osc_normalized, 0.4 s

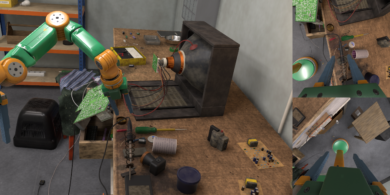R 279 6 291, 0 0 -100, 0 -100 0, 80. L 234 494 161, 2 39 -92, 76 59 27, 40. Camera 840 -201 706, -53 71 -47, 77 63 8

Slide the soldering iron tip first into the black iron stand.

done
